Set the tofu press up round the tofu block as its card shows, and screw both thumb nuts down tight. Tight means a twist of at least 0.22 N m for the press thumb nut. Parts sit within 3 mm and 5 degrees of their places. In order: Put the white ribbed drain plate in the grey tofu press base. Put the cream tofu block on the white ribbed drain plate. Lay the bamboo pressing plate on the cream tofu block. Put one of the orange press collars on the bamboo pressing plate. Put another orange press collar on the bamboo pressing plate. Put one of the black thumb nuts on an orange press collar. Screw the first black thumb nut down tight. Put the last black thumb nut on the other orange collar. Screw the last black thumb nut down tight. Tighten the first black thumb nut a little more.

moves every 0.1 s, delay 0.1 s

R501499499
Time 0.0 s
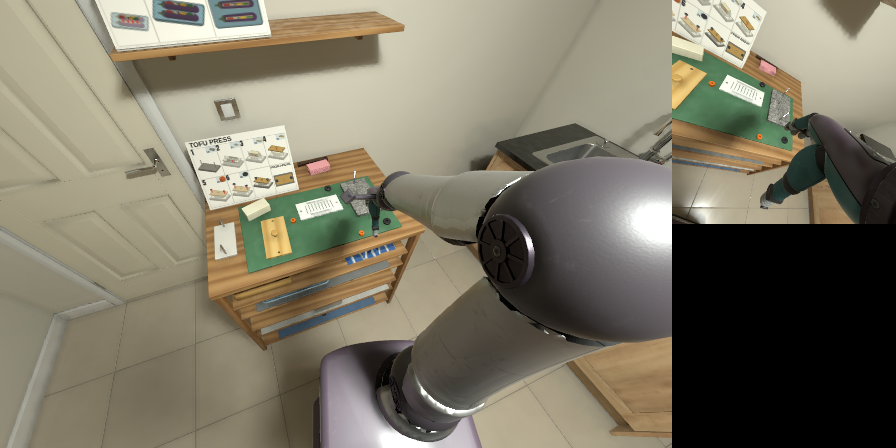C550 R527635369500600500495500600096t515488623i521606624m504606625r487607622l472604602e535530271

B503498502
B510494506
B520488513
R502501502 B530483519
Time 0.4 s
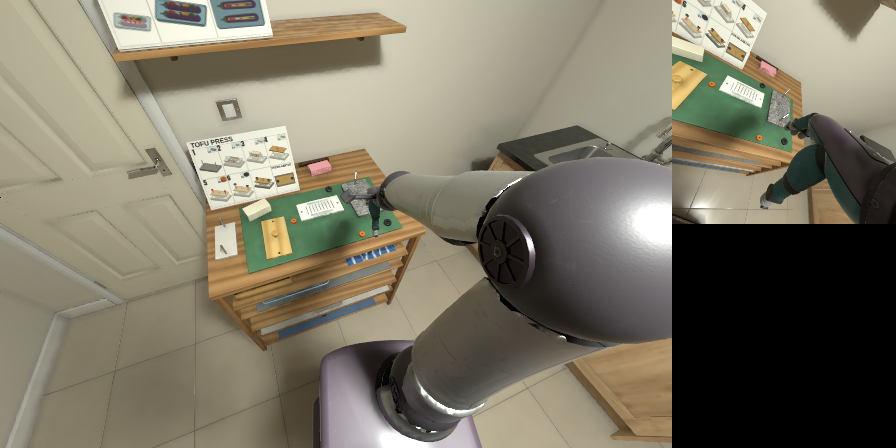C550 R527635369500600500495500600096t515488623i521606624m504606625r487607622l472604602e535530271

B539478525
B547473529
B552470533
B556469536
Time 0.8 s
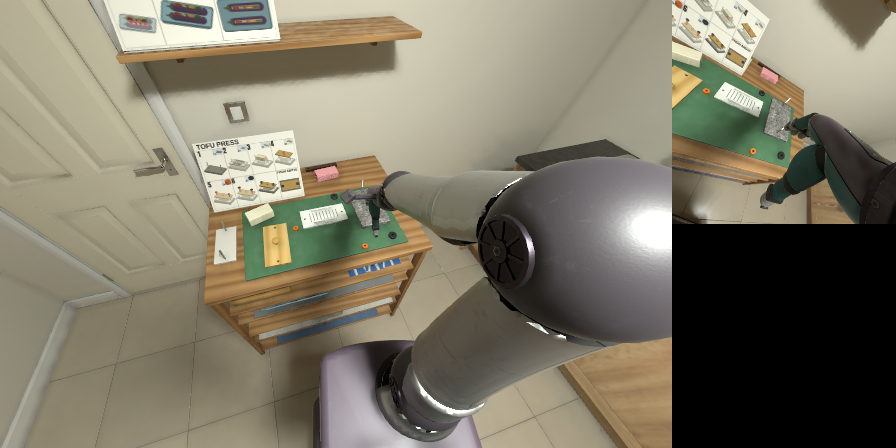C550 R527635369500600500495500600096t515488623i521606624m504606625r487607622l472604602e534530269

B558468537
B558468537
B556469535
B552471533
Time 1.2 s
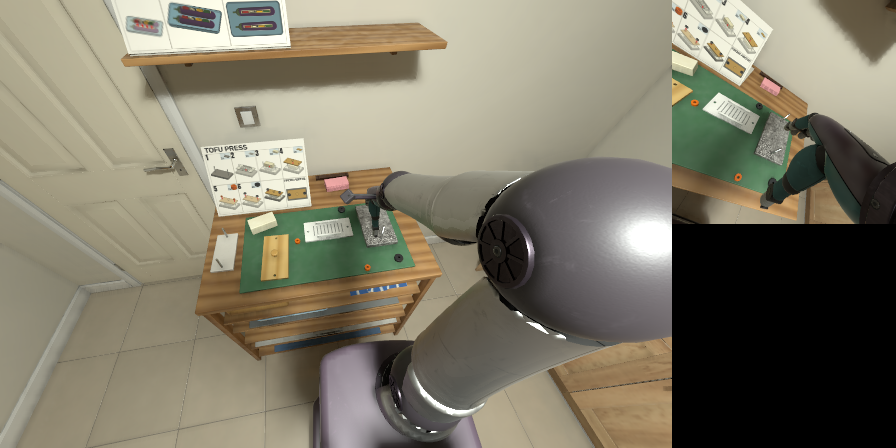C550 R526635369500600500495500600096t515488623i521606624m504606625r487607622l472604602e534530268

B547473530
B540477526
B531482520
B521488514
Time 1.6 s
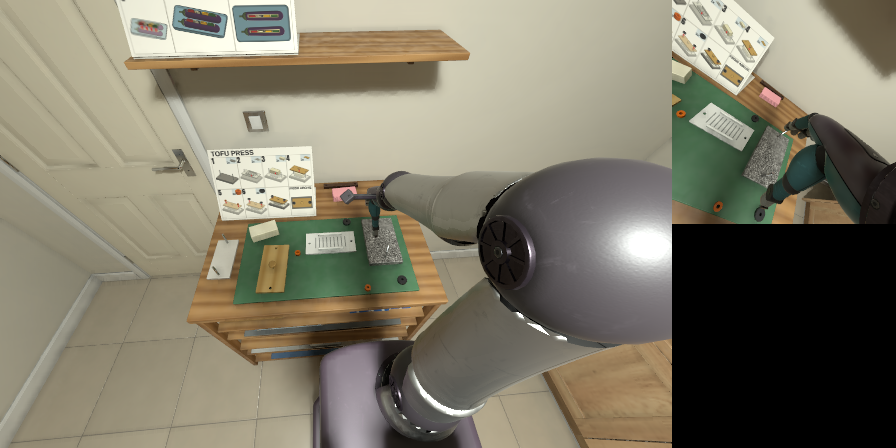C550 R526635368500600500495500600096t515488623i521606624m504606625r487607622l472604602e534530269

B511493507
hold
hold
hold
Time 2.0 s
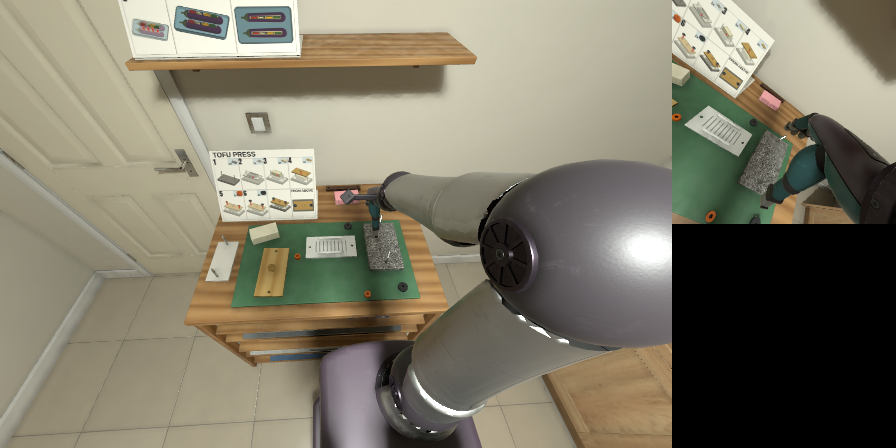C550 R526635368500600500495500600096t515488623i521606624m504606625r487607622l472604602e535530270

hold
hold
hold
hold
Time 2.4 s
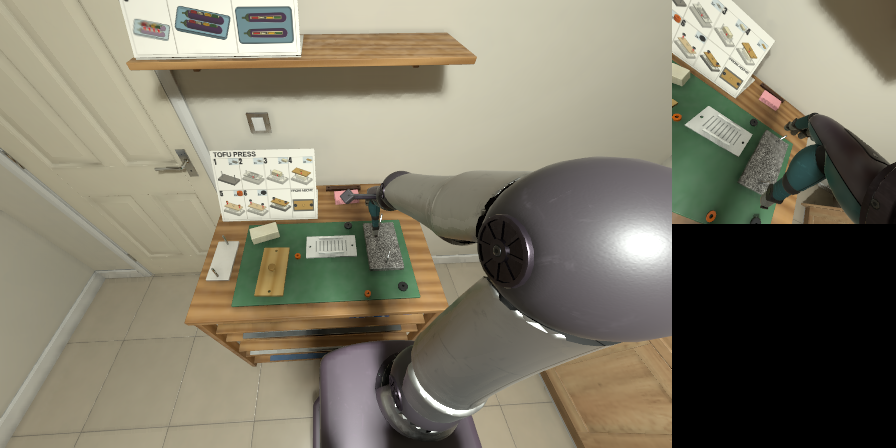C550 R526635369500600500495500600096t515488623i521606624m504606625r487607622l472604602e535530271

hold
R501495499e500496500
R501488499e500488500
R501478499e500480499
R501471499e500475497
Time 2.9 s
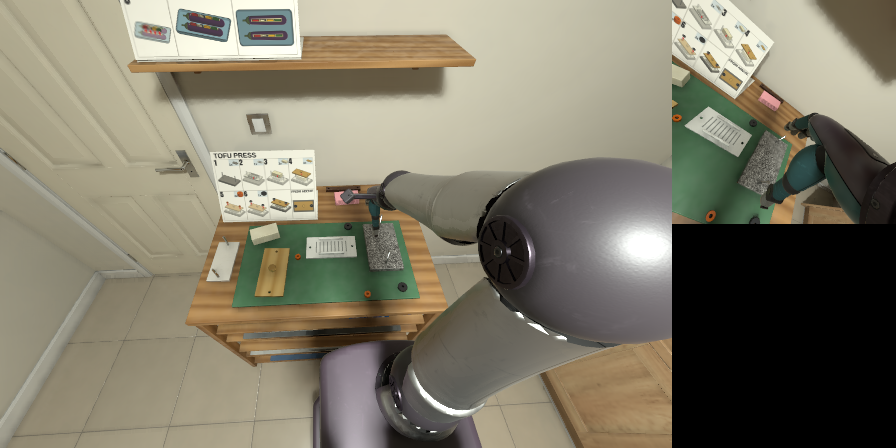C550 R527635369500600500495500600096t515488623i521606624m504606625r487607622l472604602e535531271

R501468499e501474497
R500470499e501474498
R501473499e500474499
R501474499e500474500
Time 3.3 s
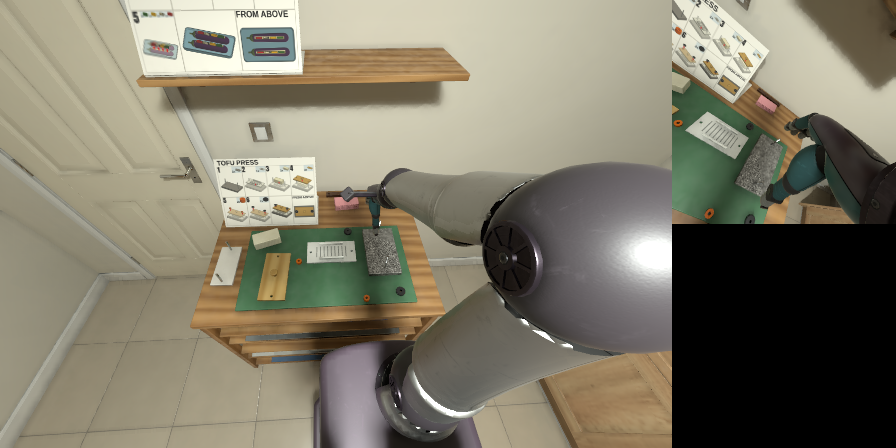C550 R526633369500600500495500600096t515488623i521606624m504606625r487607622l472604602e536531270

R501474499e500474501
R501477499e500474503
R501483499e499477505
hold
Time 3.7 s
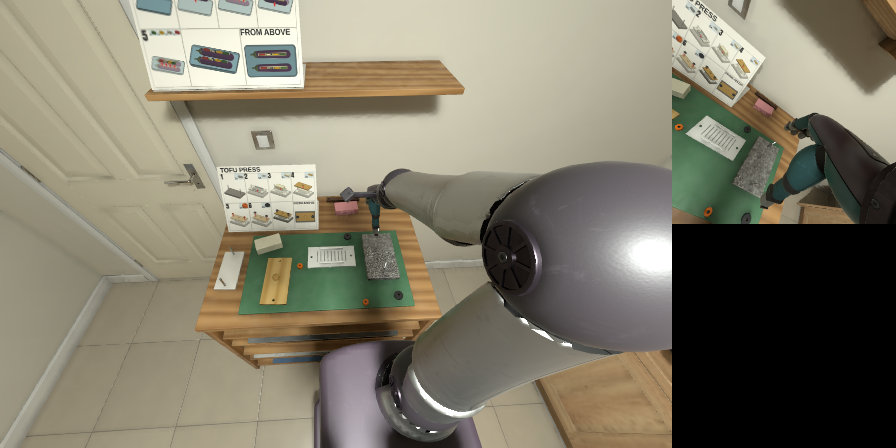C550 R526634369500600500495500600096t515488623i521606624m504606625r487607622l472604602e536531270

hold
hold
hold
hold
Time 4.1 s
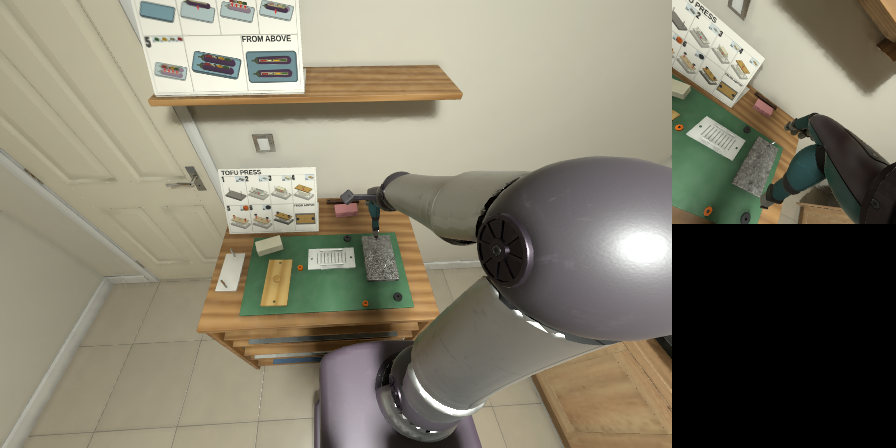C550 R527635369500600500495500600096t515488623i521606624m504606625r487607622l472604602e535530271

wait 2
Ri501500500r500495501
Rm501500500r500472499l501485506
Ri502500500m502500500r501440477l505454502
Rr502443452l507438477
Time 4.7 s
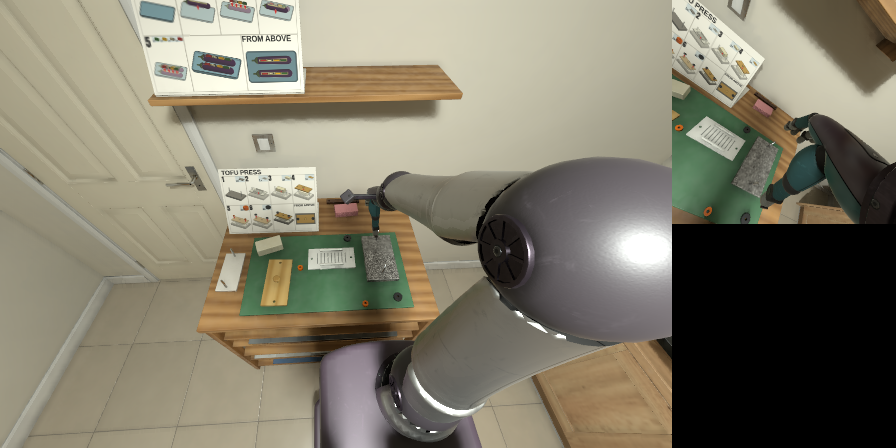C550 R527635369500600500495500600096t515488623i522605624m505606625r486585622l473594607e535530271

Rr506470449l506455454
Rr502494471l504484459
Rr500500490
Rr500500497l501500495
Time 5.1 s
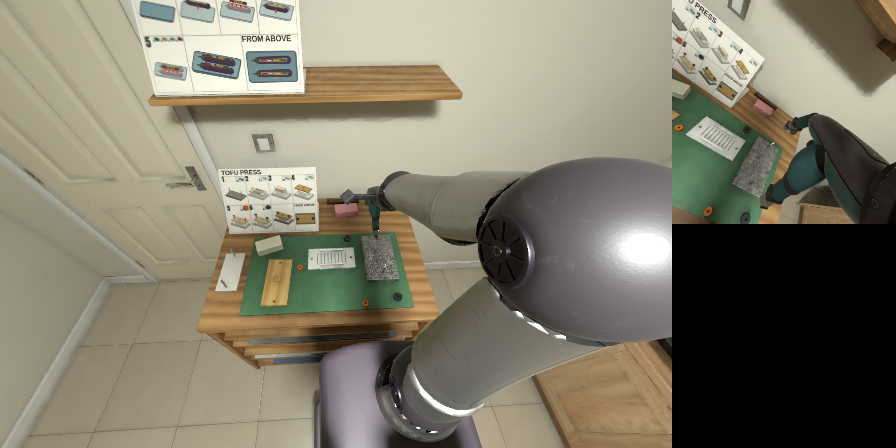C550 R527635369500600500495500600096t515488623i523606624m506606625r491540569l478538563e535530271

R499503501t500502500i500496501m500499500l501501498
R494510504t500510503i500492503m500495501r500500498l501501498
R487521510t500504501i500496501m500497500r500500499l500501499
R478534516i501500500m500497500
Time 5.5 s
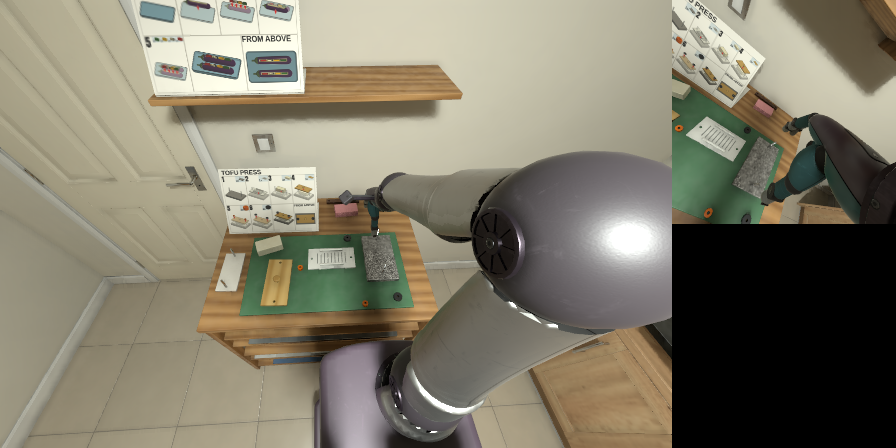C550 R525637370500600500495500600093t515493625i523600626m506603626r491540566l479539560e535530273

R471546521
R465554525t500499500
R463559527i500501500
R463562527
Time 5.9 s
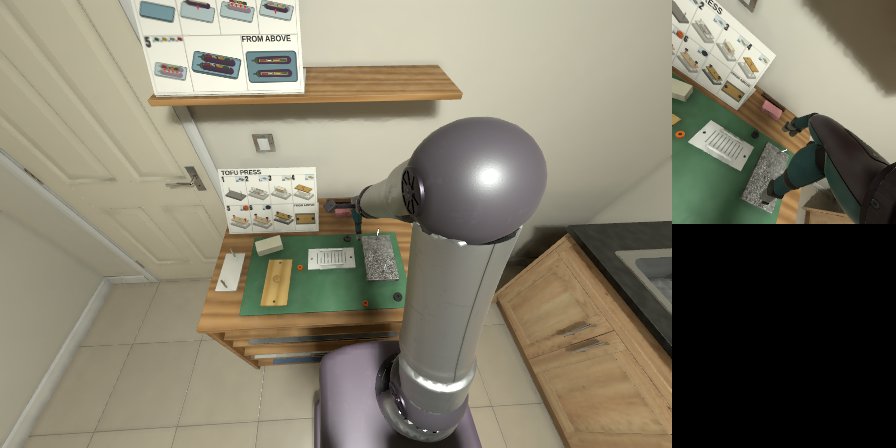C550 R515653377500600499495501600094t515492624i524601626m506602626r491540566l479539560e527534290

R465564525
R468566522
R472568520
R477571517501501501500
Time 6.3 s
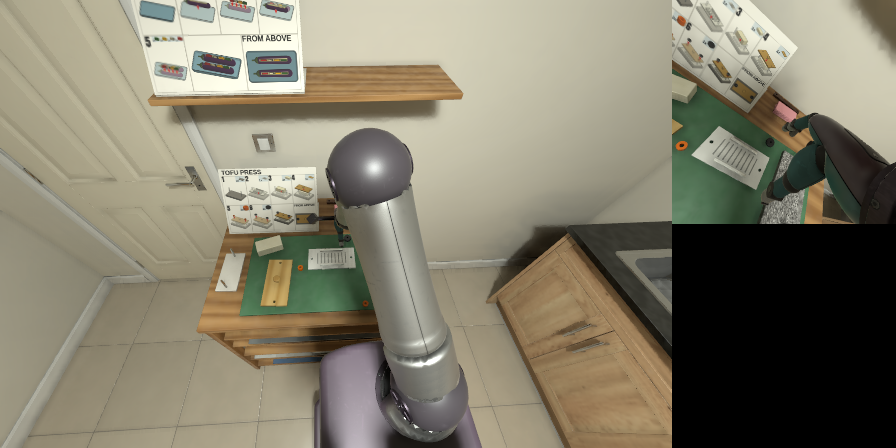C550 R503676386500600499495501600095t515492624i524602626m506602626r491540566l479539560e510548310

R482571513
R487569509
R492562506
R496550503
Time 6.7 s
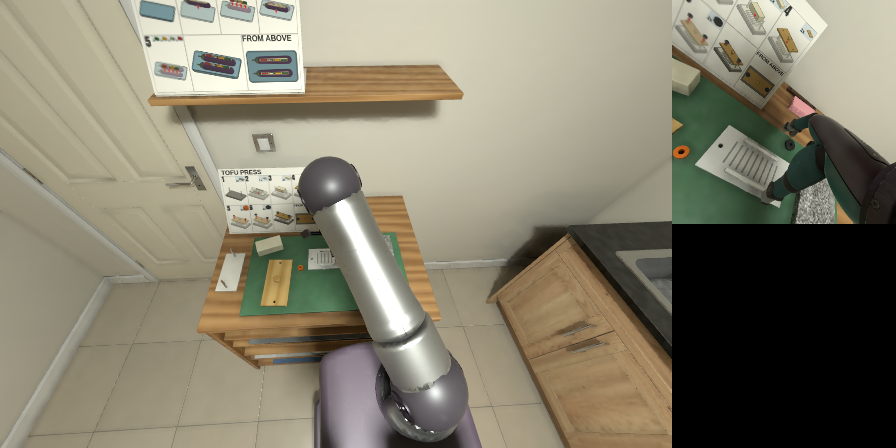C550 R496701391500600499495501600095t515492624i524602626m506602626r491540566l479539560e498567324

R499538501
R500526499
R501518499
R501511499
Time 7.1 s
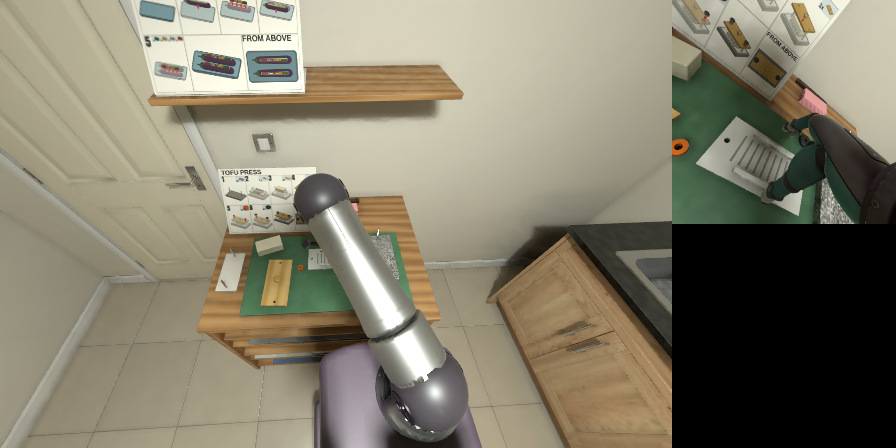C550 R495714392500600500496500600095t515492624i524602626m506602626r491540566l479539560e494581331

R501507499
hold
hold
hold
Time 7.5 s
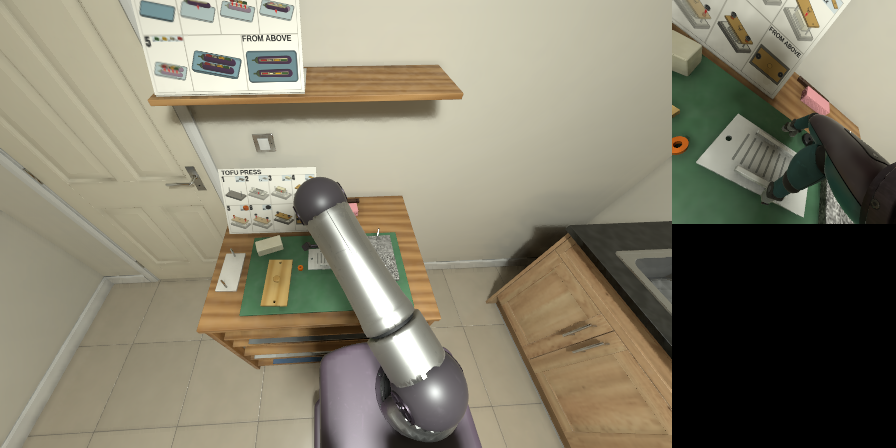C550 R495717392500600500496500600095t515492624i524602626m506602626r491540566l479539560e493584332

hold
hold
hold
R502498498
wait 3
R502506498
R503512498
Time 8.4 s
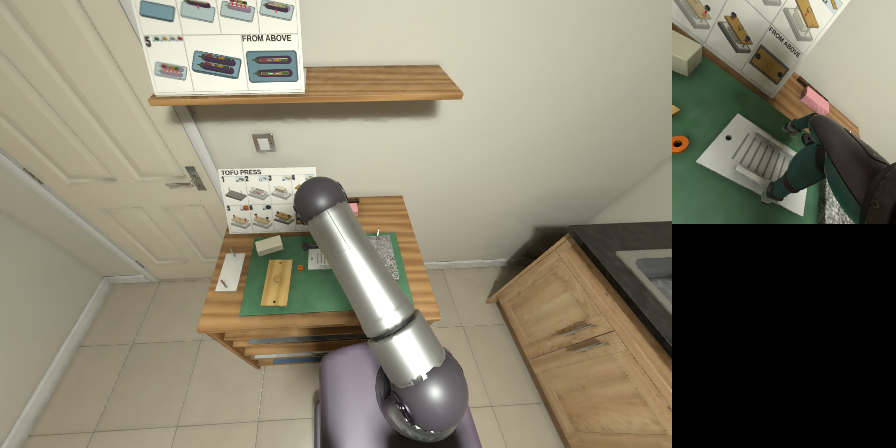C550 R495717392500600500496500600095t515492624i524602626m506602626r491540566l479539560e493583332

R503518497
R502518498
R502515498
R501510499
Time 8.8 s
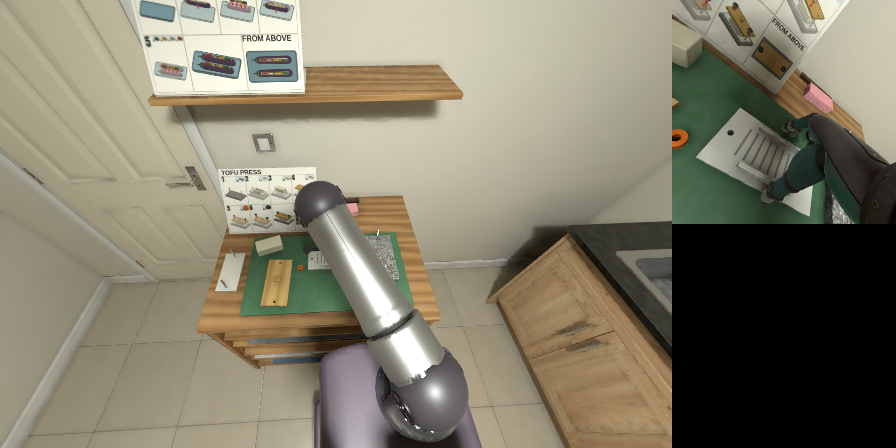C550 R496722391500600500495500600095t515492624i524602626m506602626r491540566l479539560e493588333

hold
hold
hold
hold
Rt500512500i500490500m500489500
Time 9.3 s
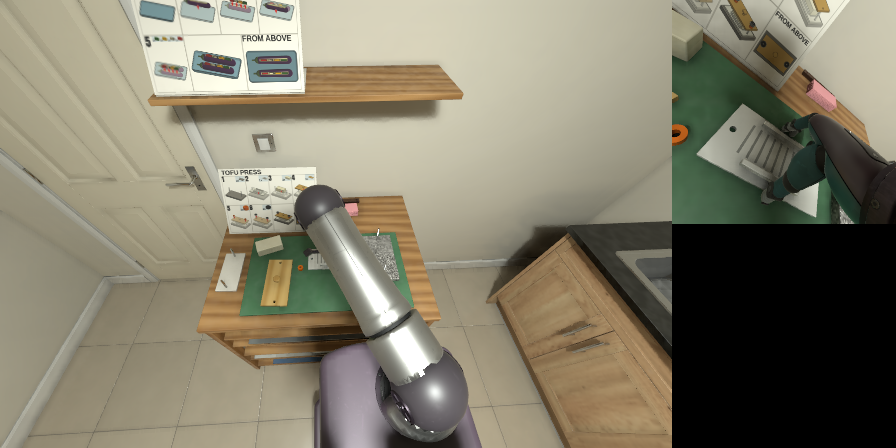C550 R496725391500600500496500600095t515492624i524602626m506602626r491540566l479539560e492590334

R501499499500500499500
Rt500510500i500492499m501490500
Rt500499500i500504500
Rt500513501i499496501m500494500r500500499l500500499
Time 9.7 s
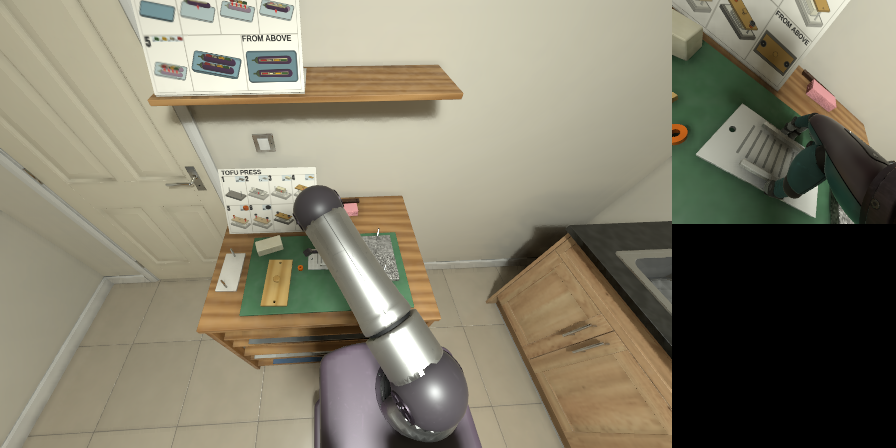C550 R496725391500600500496500600075t515502624i524592626m506592626r491540566l479539560e492591334

Rt501529499i499488501m499488499r500500497l500500497
Rt502541494i499480500m499482497l501500497
Rm500481497r500500497
R501494500m500480497r500500497l501501498
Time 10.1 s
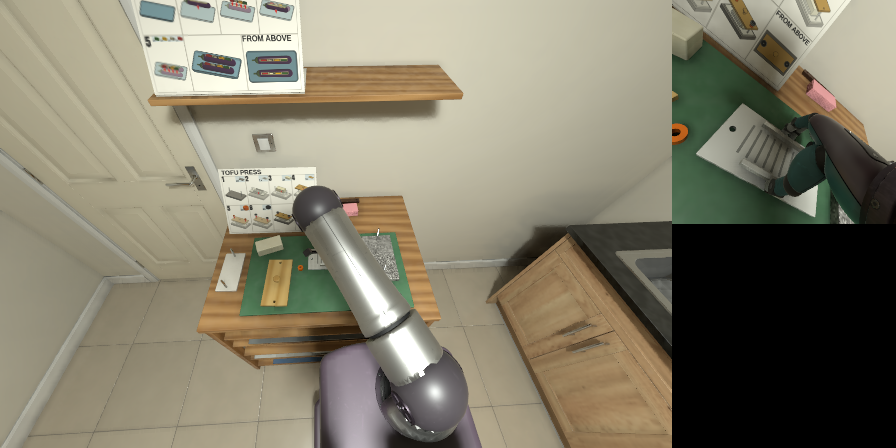C550 R496725391501600500496500600072t515504625i523592626m506592626r491540563l479539557e491591334

R502484499l500500498
R505469499501497501500r499500497l500500498
R511456499501491501500t502536495i499483500m499481497l500500498
R519451499500482500500t502535495r500501497l500501498
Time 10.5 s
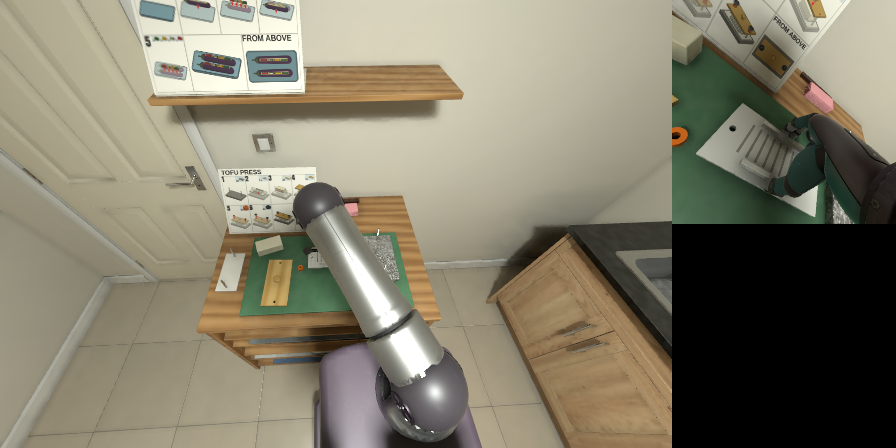C550 R496720391500600500495500600072t515505625i524592626m506592626r490540560l479540555e493586333

R527454500499474500500
R531463500499469500500t501534496i499484500m500482498l500501498
R531472500500468501500t501533496i499485500m500483498r499501499
R529478499500470501500
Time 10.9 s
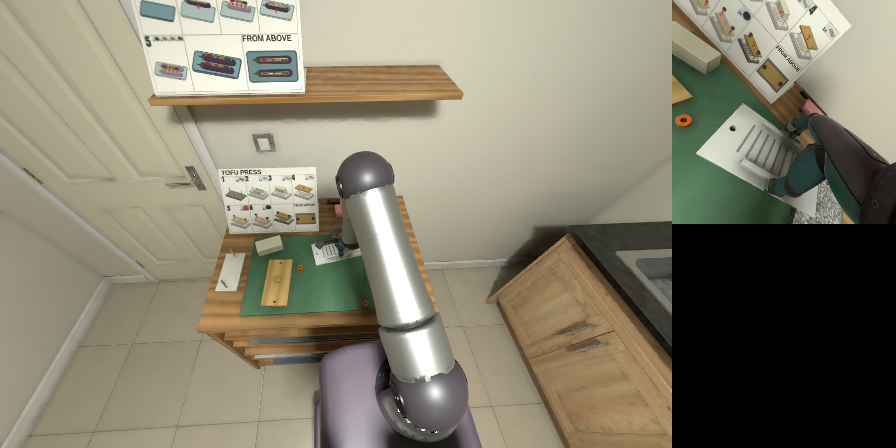C550 R504705391501600500469501595072t516505625i523592626m506591626r491541557l479541552e518571335

R524484499500475501500r500501499l500501499
R519488500500481500500
R515494499500484500500
R514495499500485500500t501532496r499501499
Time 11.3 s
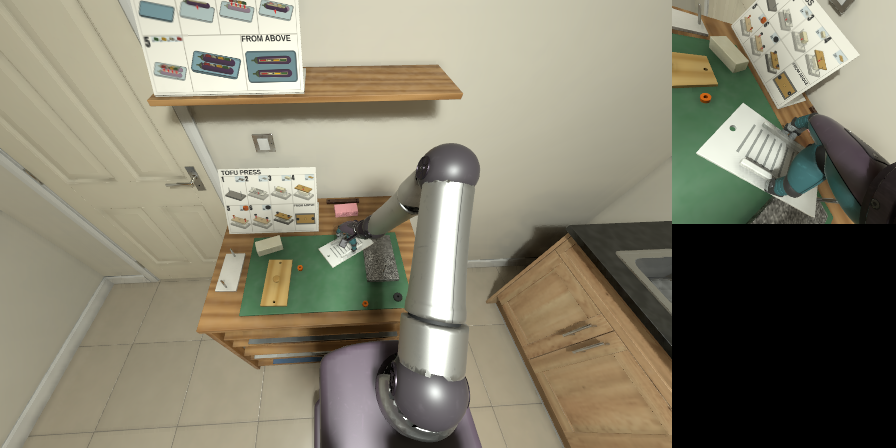C550 R512700390501600499440501580072t516505625i523592626m506591626r490542556l478542551e552569336

R516493501501485501500
R522489503501482501500
R525488503501479501500
R527489501500474501500t500531497i500486500m500484498r500501500
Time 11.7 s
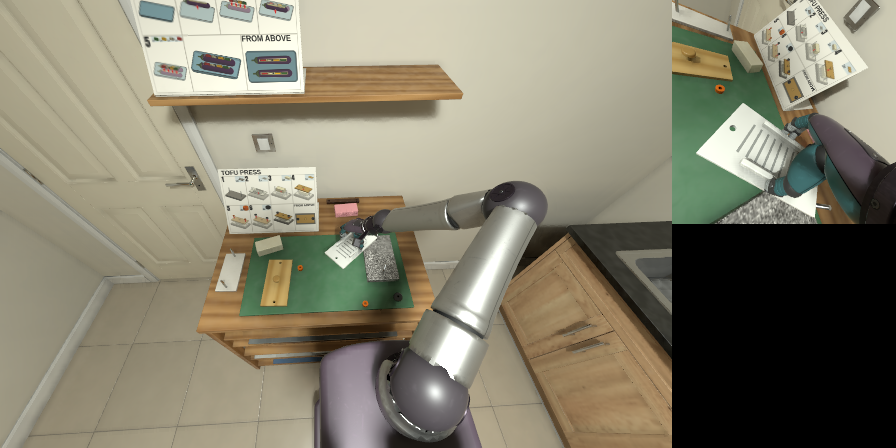C550 R517698391502600500426501568072t516504625i523592626m506591626r490543556l478542551e588589329

R530489500500469501500
R534490499500466501500e525559479
R538491499500465501500
R540493499500467501500
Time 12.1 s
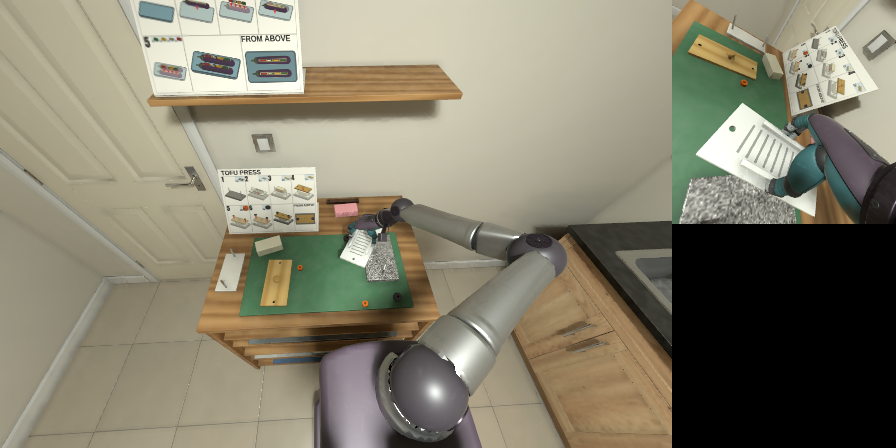C550 R527695392501600500408501539072t515504625i524591626m506591626r490543556l478542551e605613318

R538495499500470500500
R534498499500476500500
R527503499499484500500
R519507499499490500500
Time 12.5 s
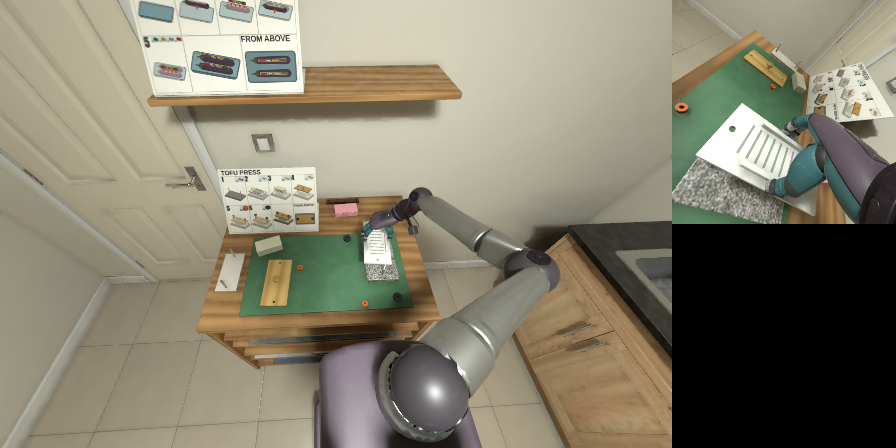C550 R541693392500600501400500503072t514504625i524591626m506591626r490543556l478542551e606622316

R510508499t502531497
R504507499
R501504499500500499500
R500502499
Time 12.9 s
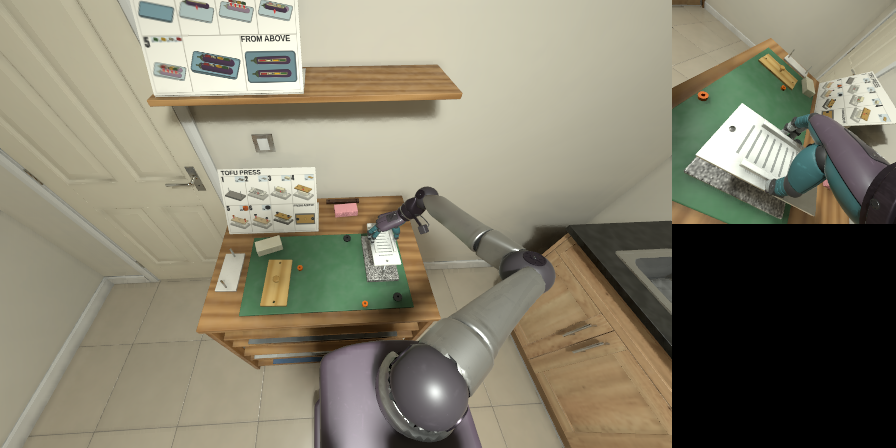C550 R546696391499600500400499494072t514504625i524591626m506591626r490543556l478542551e606624317

hold
R499500499
hold
Rt503531497
hold
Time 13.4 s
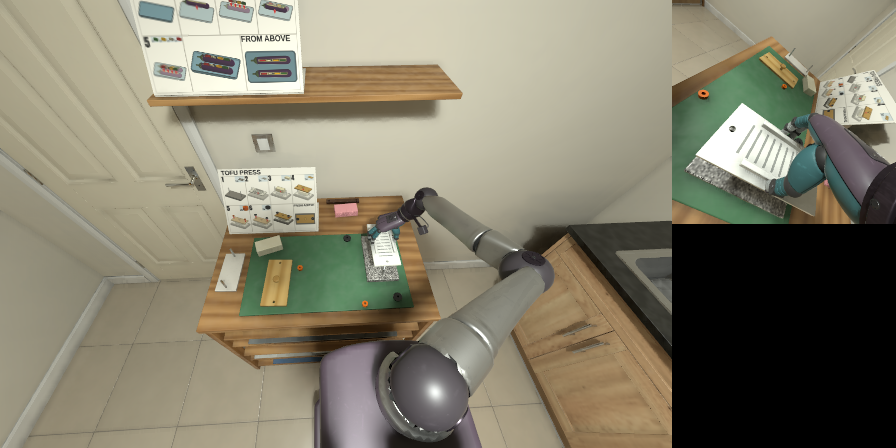C550 R546697392500600500400500495072t515504625i524591626m506591626r490543556l478542551e605624317

hold
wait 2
R499499498
R498499498
hold
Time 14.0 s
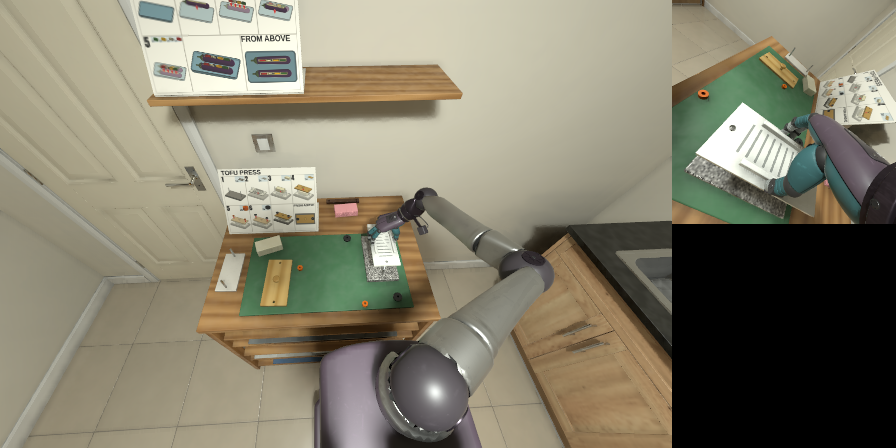C550 R546697391500600500400500495072t516504625i524591626m506591626r490543556l478542551e605624317

hold
hold
R499501500501500500500
R498504500501499499500e498506502
R498506500
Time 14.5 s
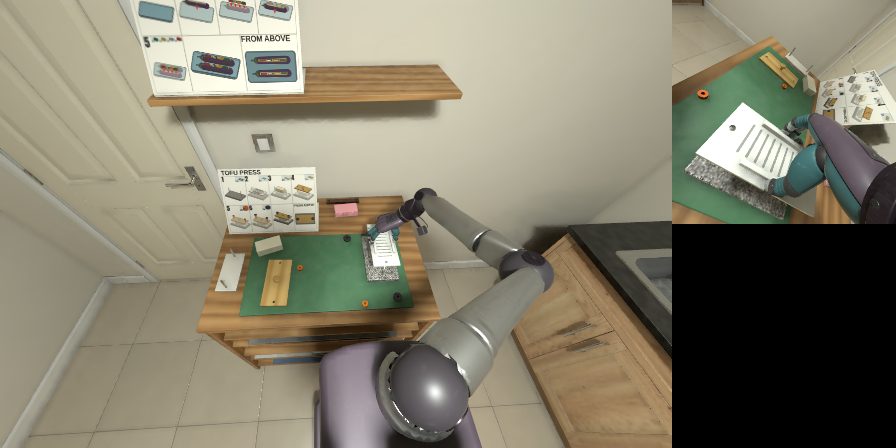C550 R546697392500600501400500495072t516504625i524591626m506591626r490543556l478542551e605624317

R498505500
R499505499501500500500
R500505499
hold
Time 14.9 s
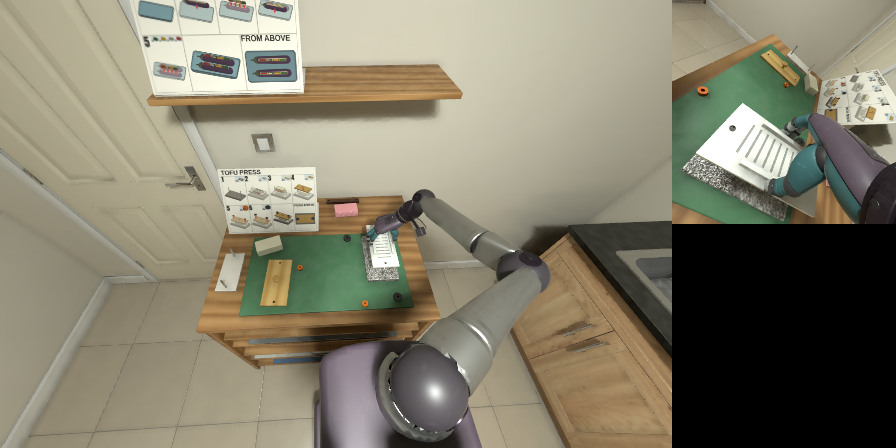C550 R546699392501600501400501494072t516504625i524591626m506591625r490543556l478542551e605626317

hold
hold
hold
R499495499
R499491499
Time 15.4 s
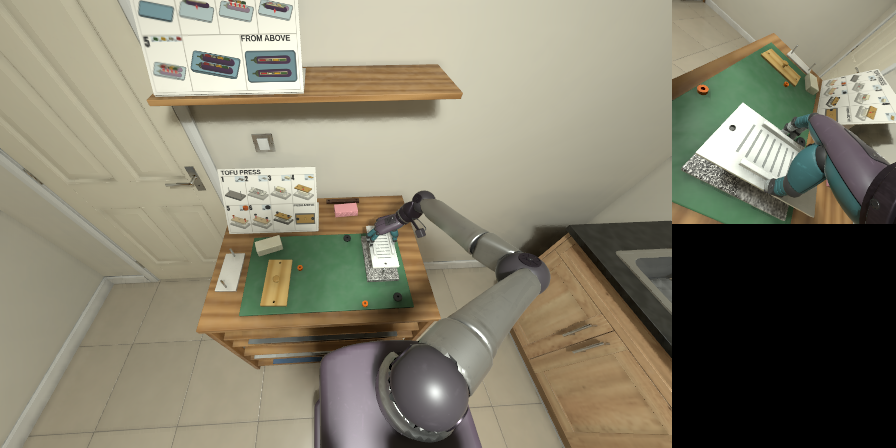C550 R546700392501600502400501494072t516504625i524591626m506591625r490543556l478542551e605626317

R499490499
R500491498
hold
R500496499t501530497i499487500m499485498
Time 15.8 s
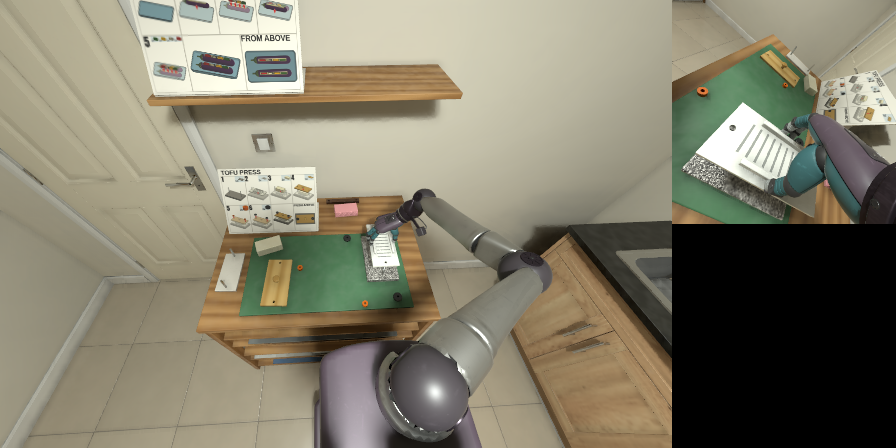C550 R546698392501600502400501494072t516504625i524591626m506591625r490543556l478542551e605625317

R499498499
hold
hold
R499501499499500500500
R500503500t500529497
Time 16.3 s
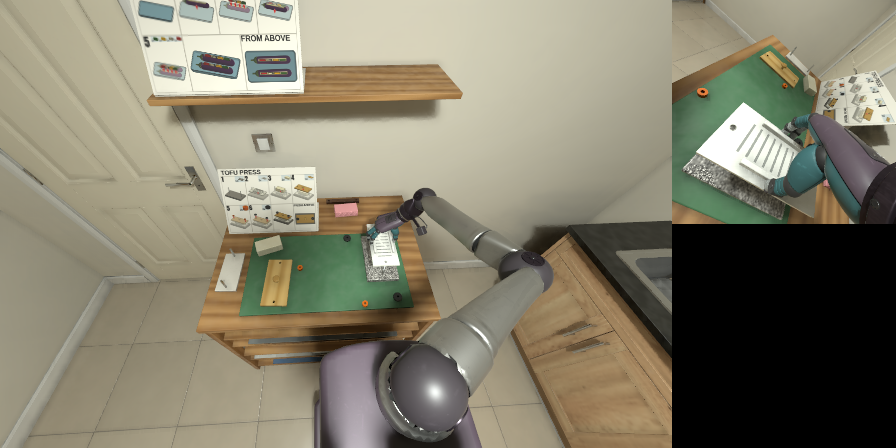C550 R546697392501600502400501494072t516504625i523591626m506591625r490543556l478542551e605624317

R500504500
R500504500
R500505499
R500505499
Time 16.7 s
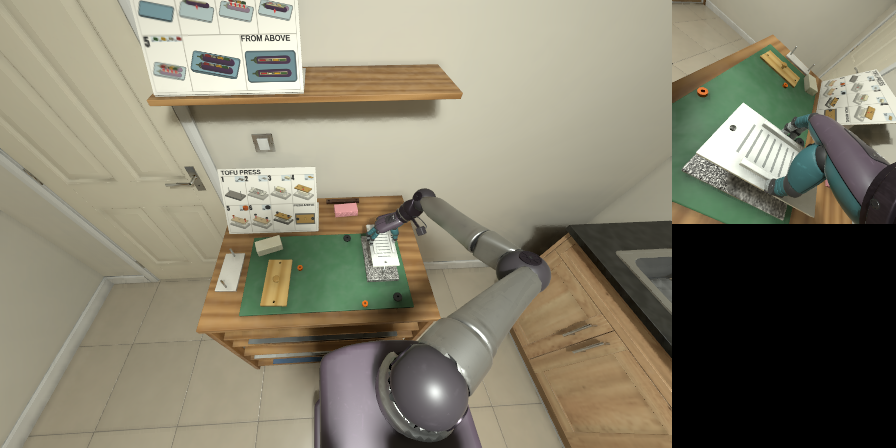C550 R546698392501600501400501494072t515504625i523591626m506591625r490543556l478542551e605625318

hold
R499501499
hold
hold
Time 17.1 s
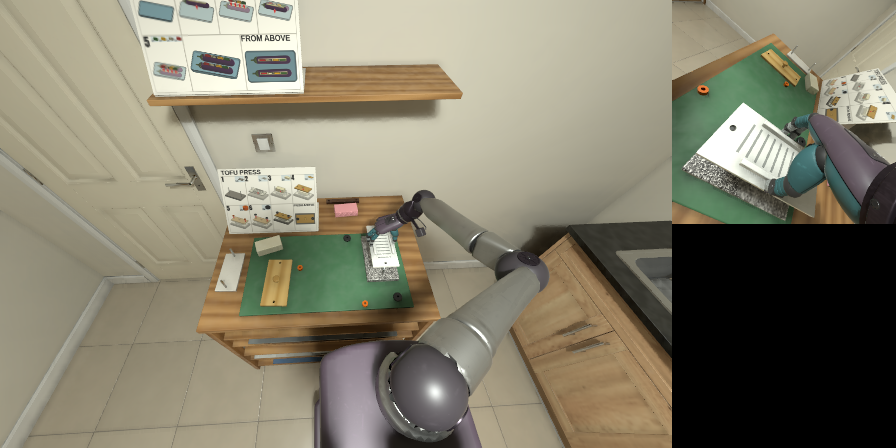C550 R546700392501600501400501494072t515504625i523591626m506591625r490543556l478542551e605626318

Rt500528497i500488500m500486498
R500500499
R500505499
R500512499t500527498i500488501
R499522499t501525499i500489501m500487499
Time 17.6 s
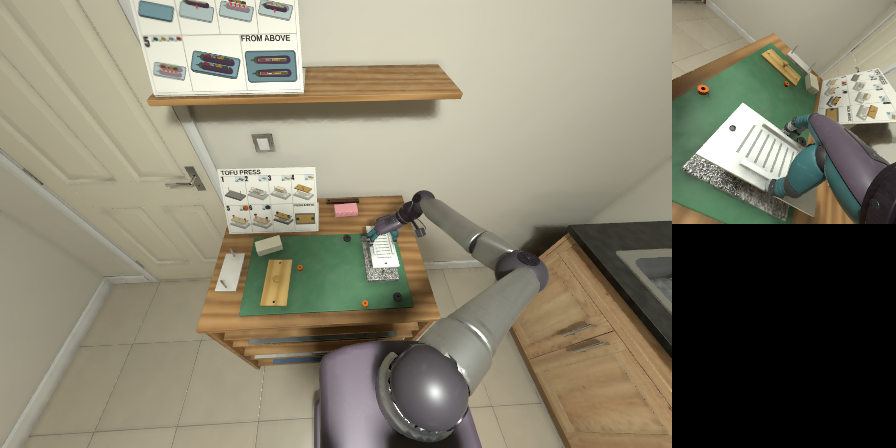C550 R546701392501600501400501494072t515504625i524591626m506591625r490543556l478542551e604626318

R499530499t501523499i500490501m500488499e494520503
R499533499e493522503
R499532499t501528497i499488500m499486498e493521503
R500525499t501531497i499486500m499485498
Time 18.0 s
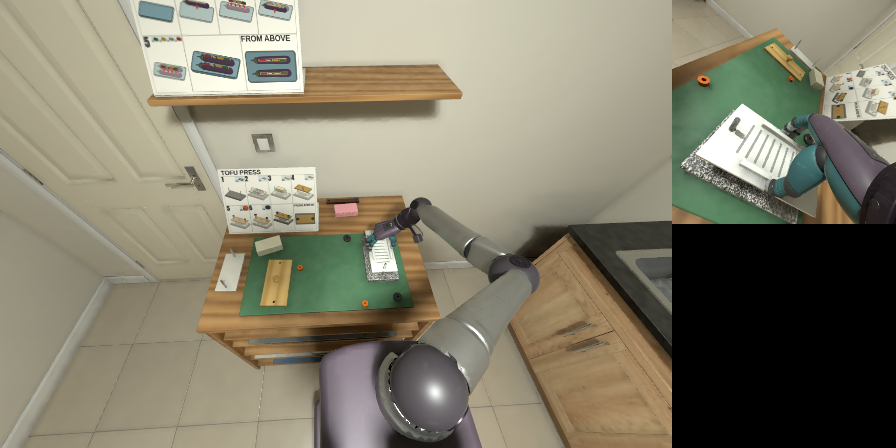C550 R546710392501600500400501494073t515504625i524591626m506591625r490543556l478542551e603632319

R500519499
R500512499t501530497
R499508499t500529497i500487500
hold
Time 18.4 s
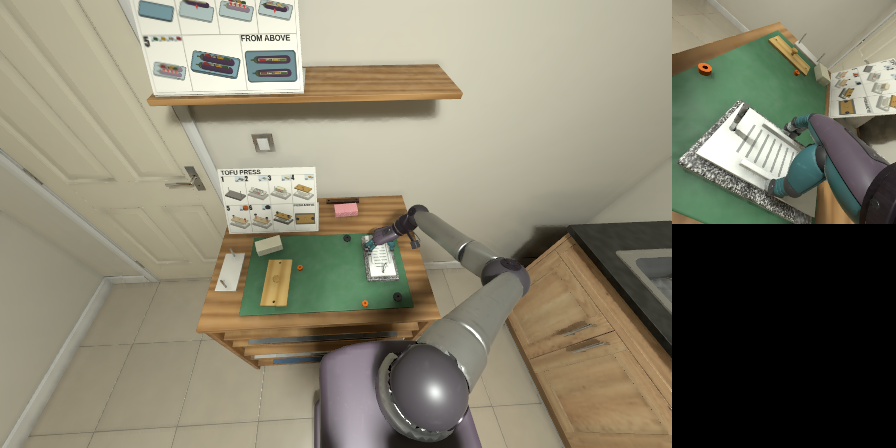C550 R546718392501600500400501494072t515504625i524591626m506591625r490543556l478542551e601636319

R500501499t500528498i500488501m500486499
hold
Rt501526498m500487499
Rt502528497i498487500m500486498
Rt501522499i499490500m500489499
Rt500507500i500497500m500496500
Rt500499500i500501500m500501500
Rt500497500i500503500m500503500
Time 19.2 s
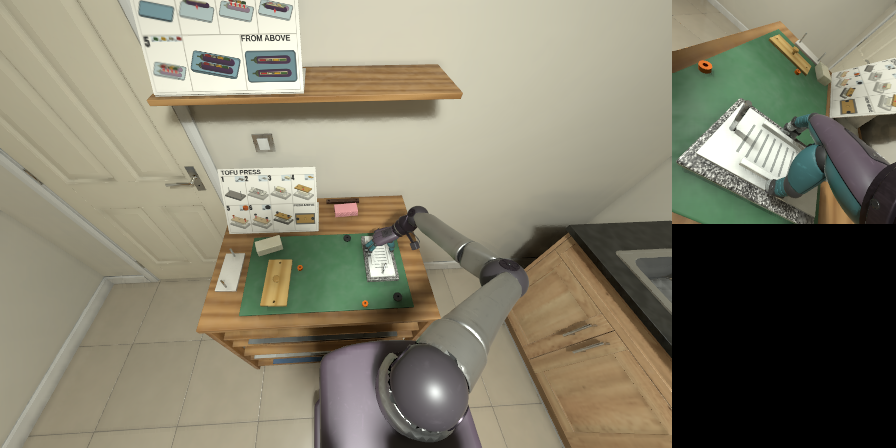C550 R546719392501600501400501494074t514503625i525592626m506592625r490543556l478542551e601637319

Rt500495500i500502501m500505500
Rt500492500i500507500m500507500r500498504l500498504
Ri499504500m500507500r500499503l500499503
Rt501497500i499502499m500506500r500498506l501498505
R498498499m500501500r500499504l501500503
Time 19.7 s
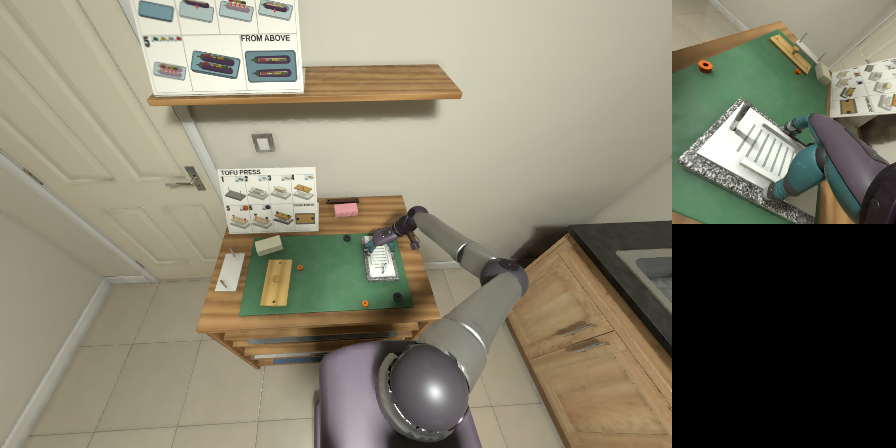C550 R546719392501600501400501494090t514494625i524599626m506600625r490542559l478541554e601637319

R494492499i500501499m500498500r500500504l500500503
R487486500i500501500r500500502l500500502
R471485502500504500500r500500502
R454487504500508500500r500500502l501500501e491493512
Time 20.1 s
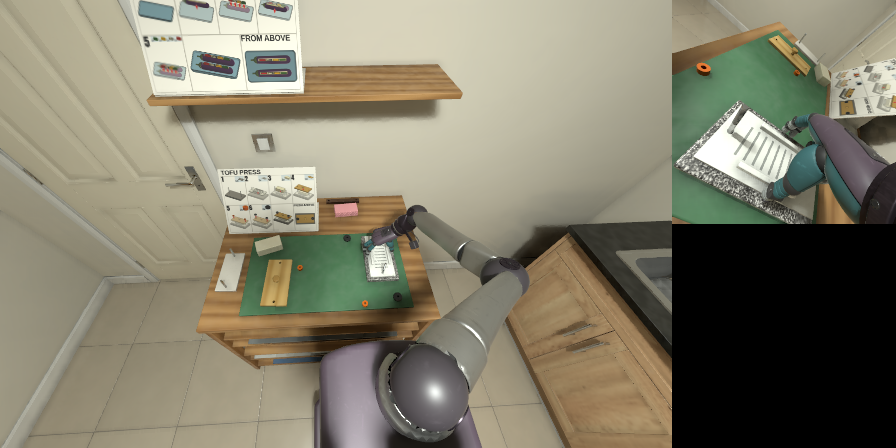C550 R544717392501600501400501494090t515494625i524600625m506600625r490541563l478540557e601636320

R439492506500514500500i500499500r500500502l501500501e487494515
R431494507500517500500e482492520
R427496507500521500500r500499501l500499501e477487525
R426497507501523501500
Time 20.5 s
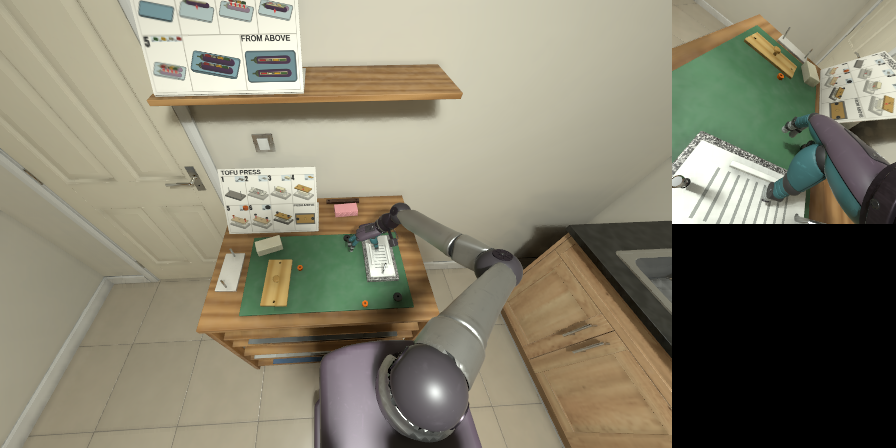C550 R526714394501600500400501508090t515494625i524599626m506599625r490541566l479540559e597633325

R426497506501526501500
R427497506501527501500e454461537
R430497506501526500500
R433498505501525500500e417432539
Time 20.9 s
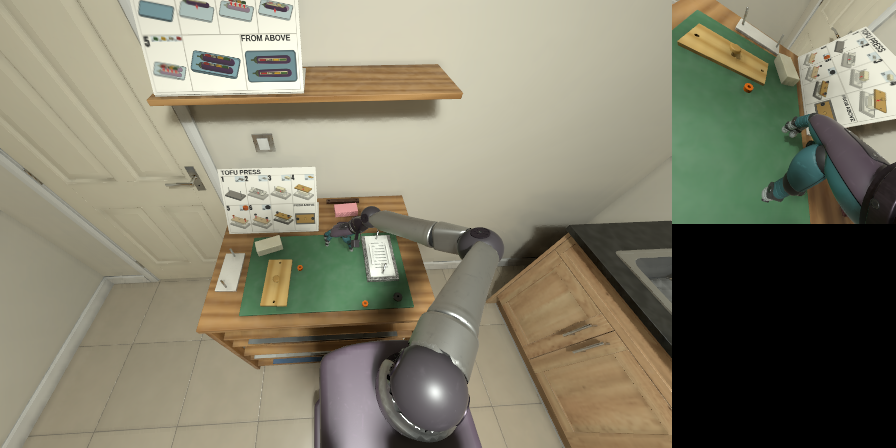C550 R500713397501600499407502537090t515494625i524599626m506599625r490540566l478539559e585623336

R440497505501523501500e398424532
R447497504501520501500e382426519
R453496505501519501500
R453495506501519500500
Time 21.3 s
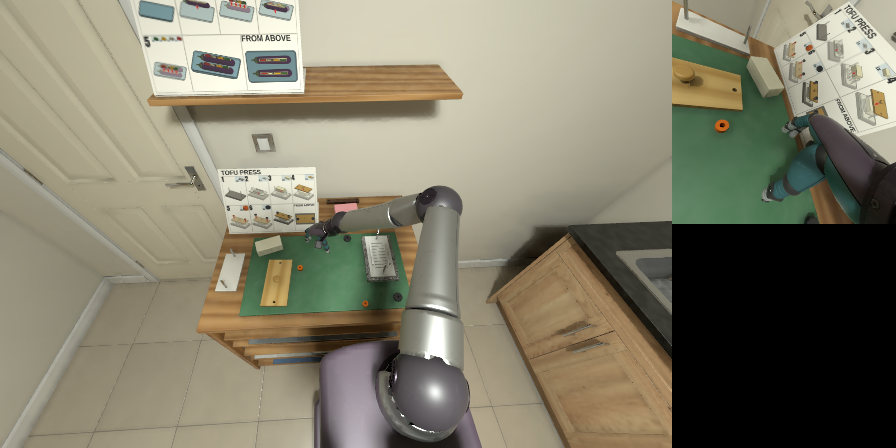C550 R479714398501600499421502561090t515494625i524599626m506599625r490540566l478539559e553600348

R446494508501521500500
R439494509502522500500
R432495509502523500500
R430495508501522500500
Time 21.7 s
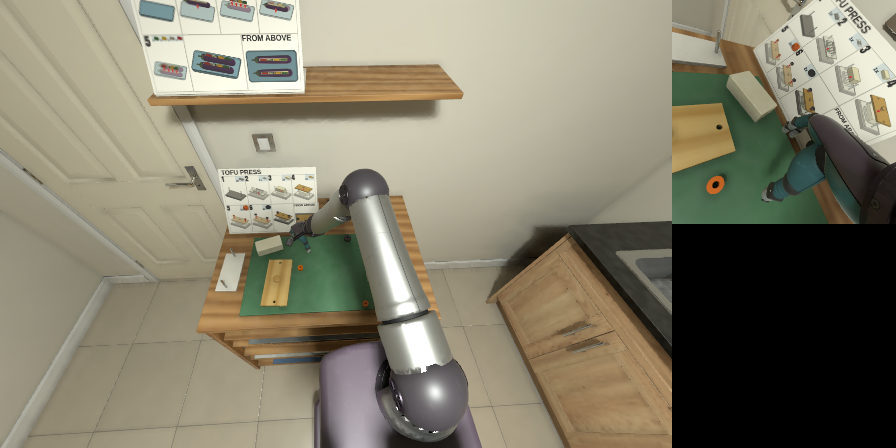C550 R461713401501600499438501578090t515494625i524599626m506599625r490540566l478539559e510588342

R434497506501519500500
R443499504500515500500
R455502502501511500500
R467503501500507500500
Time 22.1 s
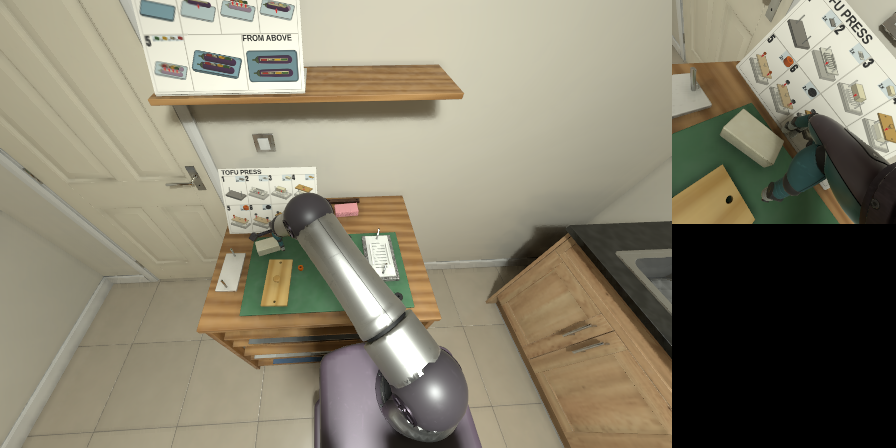C550 R438711404500600500458500591090t515494625i524599626m506599625r490540566l478539559e486594330

R478505501500504500500
R486505501
R493506500
R497504499
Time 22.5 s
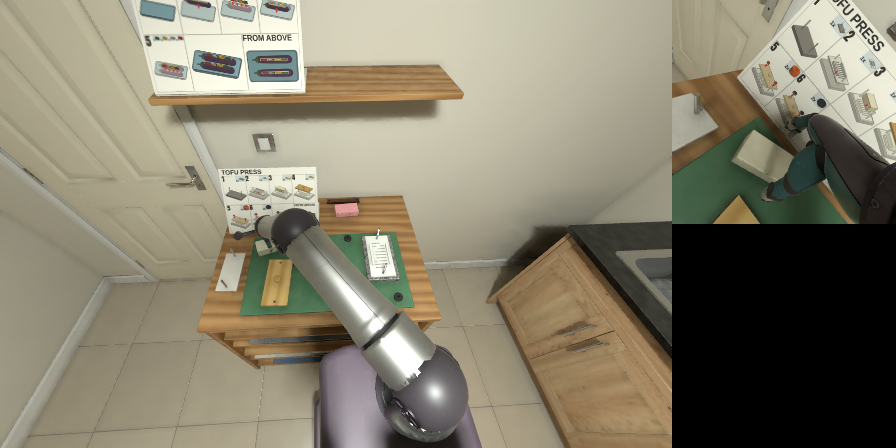C550 R428713405500600499464501593090t515494625i524599626m506599625r490540566l478539559e480601328

hold
R500500499501500500500
hold
hold
